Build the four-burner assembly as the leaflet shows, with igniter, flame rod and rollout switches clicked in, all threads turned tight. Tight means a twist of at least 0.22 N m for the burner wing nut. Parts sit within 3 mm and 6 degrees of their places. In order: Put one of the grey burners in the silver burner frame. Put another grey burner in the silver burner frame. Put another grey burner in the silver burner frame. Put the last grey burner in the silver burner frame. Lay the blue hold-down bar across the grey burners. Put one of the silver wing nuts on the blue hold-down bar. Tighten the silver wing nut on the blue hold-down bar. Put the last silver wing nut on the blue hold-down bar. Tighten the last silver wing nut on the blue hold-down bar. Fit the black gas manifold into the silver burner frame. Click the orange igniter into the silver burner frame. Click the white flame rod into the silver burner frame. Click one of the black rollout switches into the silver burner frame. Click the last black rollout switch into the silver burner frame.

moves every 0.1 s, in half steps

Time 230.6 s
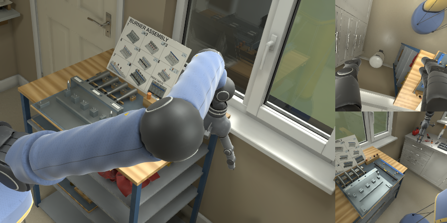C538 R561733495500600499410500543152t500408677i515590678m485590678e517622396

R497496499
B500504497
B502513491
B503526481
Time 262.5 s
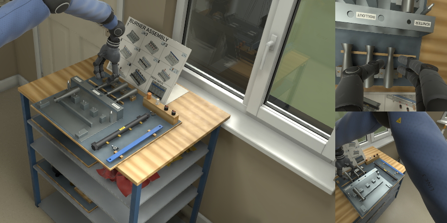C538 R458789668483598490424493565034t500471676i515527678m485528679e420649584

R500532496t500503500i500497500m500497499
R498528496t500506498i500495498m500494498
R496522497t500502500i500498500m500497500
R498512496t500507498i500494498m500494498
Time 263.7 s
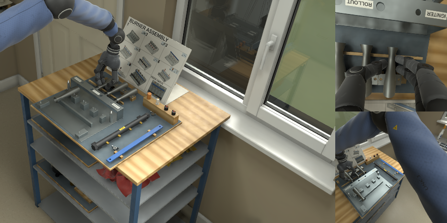C538 R458796667483598490424493565020t500479677i515519678m485525678e422654585

Rt500504498i500496498m500495498
Rt500515494i500488495m500487496
Rt500526488i500482492m500480493
Rt500527487i500480491m500480493
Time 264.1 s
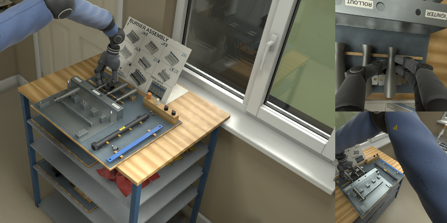C538 R458796667483598490424493565015t500481676i515517678m485521677e422654585

Ri500479491
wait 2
Rm500480492
R499492498
R498474496
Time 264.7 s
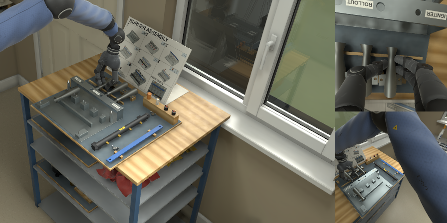C538 R458796667483598490424493565015t500481675i515516677m485521677e422654585

R495452494
R485438479
R477436462501502502500
R469440451
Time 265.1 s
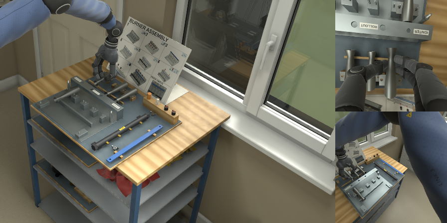C538 R455784662482598491425492565013t500482675i515515677m485521677e422646578

R466448446500502500500
R461466437
R454482427500500500500
R446492415500502500500e503464434
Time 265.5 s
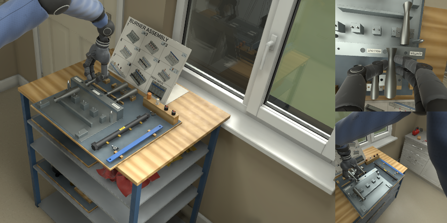C538 R446778649483598492425492566013t500482675i515515677m485521677e424639562

R441494409e488452437
R438492404500502500500e494460429
R436496400502502499500e506476419
R443500410e509486428
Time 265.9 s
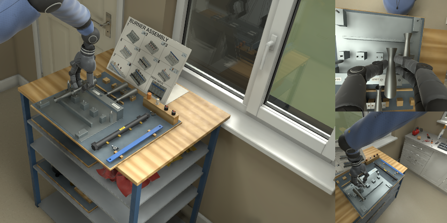C538 R433778629484598494426492567013t500482675i515515677m485521677e423629544

R455508429501502502500e508496449
R470518454e510508475
R484530477
R493538490
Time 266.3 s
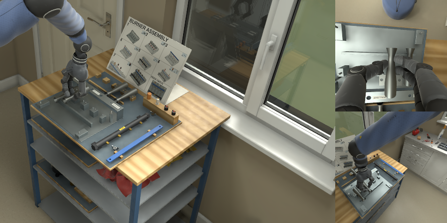C538 R428784620483598494427491567013t500482675i515515677m485521677e424629535

R498538496
R499526498
R499510498
hold
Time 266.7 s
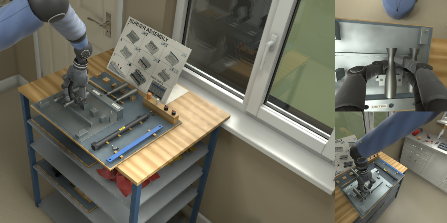C538 R428789620482598494427491567013t500482675i515515677m485521677e427633537

R496494497
hold
hold
hold
R496496500492500497500t500525488i500481492m500479491
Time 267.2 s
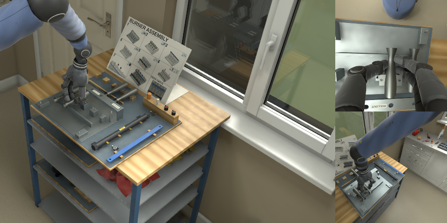C538 R428789620483598494427491567013t500482675i515515677m485521677e427633537

R492496502487500496500
R492502502487500497500
R496506500
R498508496497500499500
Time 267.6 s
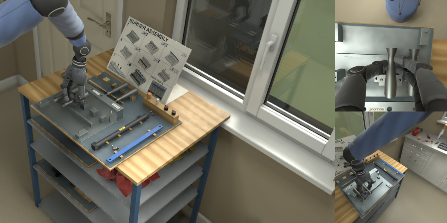C538 R427790621484598486427498568013t500482675i515516677m485521677e425633545

R498508496
hold
hold
R499496498
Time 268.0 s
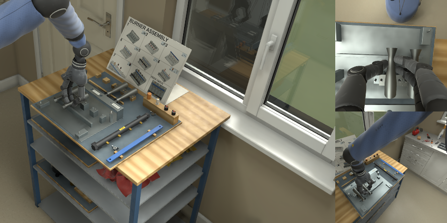C538 R427791621484598485427498568013t500482675i515516677m485521677e426634546

hold
Rt500519492i500485494m500484494
Rt500506497i500495498m500494498
Rt500499500i500501500m500501500
Rt500498500i500502500m500502500
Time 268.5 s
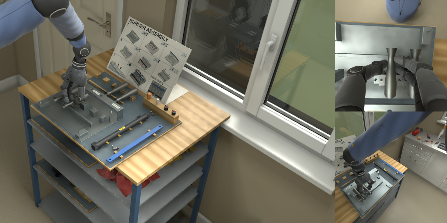C538 R427791621485598486427498568016t500481675i515516677m485522677e426634546

Rt500497500i500503500m500503500
R498496496i500503500
Rt500498500m500502500
R497492499t500496500i500507500m500504500
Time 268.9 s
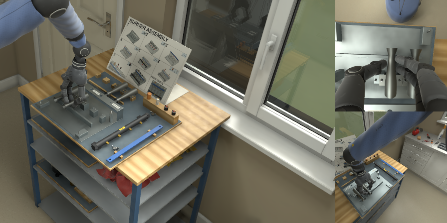C538 R427791621485598486427498568022t500478675i515520678m485525677e426634546

R497474499t500494500i500507500m500502500
R500458500t500495501
R508456507m500501501e487482502
R521464519503500501500t500498501i500502501e491492513
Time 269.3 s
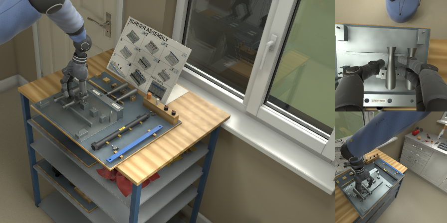C538 R428784622485598486427498568032t500472676i515526678m485527678e423630545

R543468537
R562468552503498501500
R570474559
R570480559503498501500
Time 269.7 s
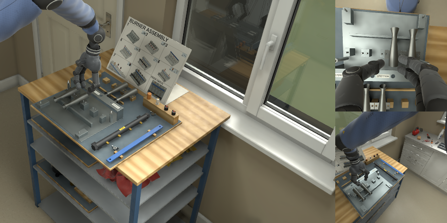C538 R442779634484598487426496567034t500471677i515528678m485528678e422630552

R567488558503498501500
R563496554503498501500
R556506550504498500500e498534564
R554514545e499538561
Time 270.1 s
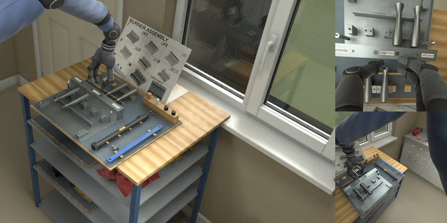C538 R456779645482598488425494566034t500471677i515528678m485528678e421635564

R561520550504498498500e503552568
R566524556504496500500
R555522546
R538514530
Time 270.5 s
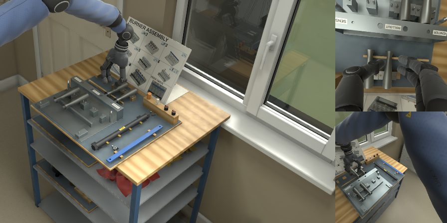C538 R469785656482598489424493564034t500471677i515528678m485528678e421645577

R515502512
hold
hold
hold
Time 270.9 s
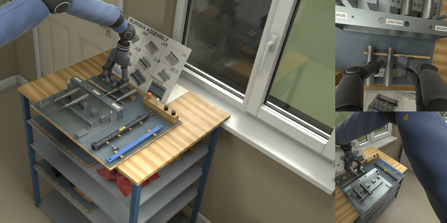C538 R470785657482598490424493564034t500471677i515528678m485528678e421646579

hold
hold
hold
R500514496
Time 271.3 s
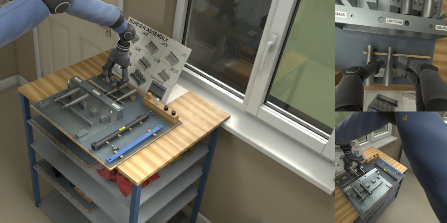C538 R470785657483598490424493564034t500471677i515528678m485528678e421646579

R502532495
R502538495
R500534496i500499500m500499500
R498528496t500506498i500494498m500494498
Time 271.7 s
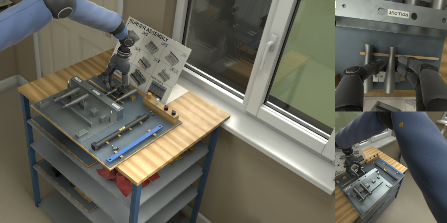C538 R471793657482598490424493564034t500471677i515528678m485528678e423651580

R496522497502500499500t500503500i500497500m500497500
R497510499t500508498i500493498m500493498
Rt500499501i500501501m500501501
hold
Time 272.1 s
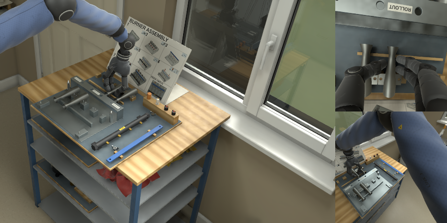C538 R471796657483598490424493564024t500476676i515523678m485523678e424653580

R498496496t500501501i500498501m500502501
Rt500504500i500495500
hold
Rt500504500i500494500
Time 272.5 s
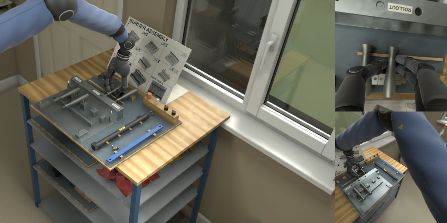C538 R471796657483598490424493564021t500479676i515520678m485524678e424653580

Rt500504501i500495500
Rt500499500i500494500
Rt500505498i500495498m500495499
Rt500515493i500487494m500487496
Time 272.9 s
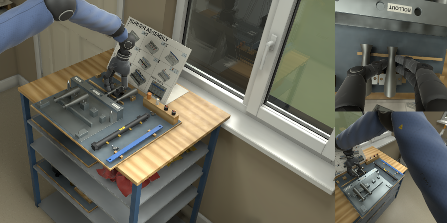C538 R471796657482598490424493564018t500480676i515518679m485523678e424653580

Rt500526488i500480491m500480493
Rt500527487i500479491m500479492
Ri500479491
Ri500478491m500479492
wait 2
R498474496
